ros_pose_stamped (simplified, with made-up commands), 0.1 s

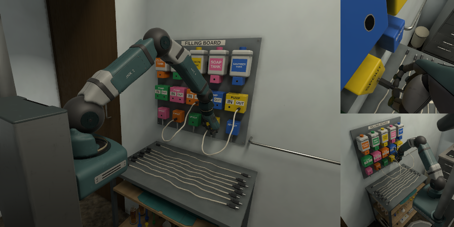R 682 -157 214, 41 50 -76, 0 -83 -55, 0, tips 19 37 106, 24 53 108, 6 43 68. Base. Camera -251 -489 591, 82 50 -28, 53 -85 3
pose: {position: {x: 0.6819, y: -0.1566, z: 0.2143}, orientation: {x: -0.937, y: 0.061, z: -0.198, w: 0.282}}
gripper: {position: 0.0000}
thumb: {thumb_x: 0.0187, thumb_y: 0.0367, thumb_z: 0.1055}
index: {index_x: 0.0243, index_y: 0.0533, index_z: 0.1079}
middle: {middle_x: 0.0061, middle_y: 0.0433, middle_z: 0.0685}
base: {forward: 0.0000, left: 0.0000, turn_left: 0.000}

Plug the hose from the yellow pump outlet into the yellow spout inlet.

pose: {position: {x: 0.6836, y: -0.1566, z: 0.2152}, orientation: {x: -0.937, y: 0.060, z: -0.198, w: 0.282}}
thumb: {thumb_x: 0.0197, thumb_y: 0.0498, thumb_z: 0.0985}
index: {index_x: 0.0217, index_y: 0.0417, index_z: 0.1005}
middle: {middle_x: 0.0061, middle_y: 0.0433, middle_z: 0.0664}
